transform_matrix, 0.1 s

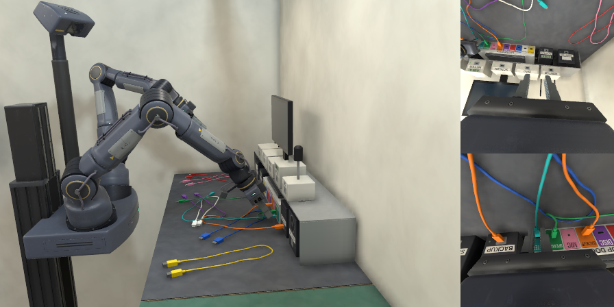R 653 -156 34, 53 0 -85, 1 100 0, 11. L 446 178 291, 70 0 -71, 0 100 0, 30. Base. Camera 447 -1372 521, 7 97 -22, 100 -8 -4
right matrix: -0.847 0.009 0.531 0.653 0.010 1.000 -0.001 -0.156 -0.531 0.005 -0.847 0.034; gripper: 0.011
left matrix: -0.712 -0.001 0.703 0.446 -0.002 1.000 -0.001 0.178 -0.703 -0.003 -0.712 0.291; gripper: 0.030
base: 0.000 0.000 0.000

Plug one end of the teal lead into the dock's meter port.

right matrix: -0.846 0.008 0.533 0.661 0.009 1.000 0.001 -0.156 -0.533 0.005 -0.846 0.035; gripper: 0.000
left matrix: -0.711 -0.001 0.703 0.446 -0.003 1.000 -0.001 0.178 -0.703 -0.003 -0.711 0.291
